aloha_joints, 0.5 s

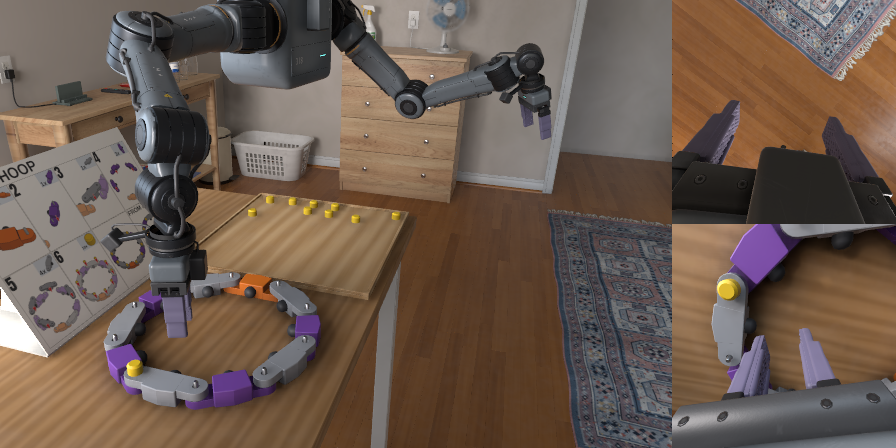R joints 90 91 -113 59 -70 12 30, 256 -777 81, 0 0 -100, -49 87 0, 35. L joints 39 17 -15 83 17 -108 21, 639 354 183, 21 28 -94, 57 -81 -11, 94. Torso joints 424. Base. Camera 762 -1337 561, -37 84 -40, 91 41 2
[0.682, 0.296, -0.253, 1.445, 0.304, -1.891, 0.369, 1.00, 1.563, 1.591, -1.965, 1.024, -1.227, 0.205, 0.525, 0.37, 0.424, 0.000, 0.000, 0.000]

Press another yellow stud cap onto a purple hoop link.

[0.683, 0.296, -0.254, 1.444, 0.304, -1.890, 0.370, 1.00, 1.552, 1.686, -1.870, 1.618, -1.254, -0.008, 0.885, 0.37, 0.424, 0.000, 0.000, 0.000]
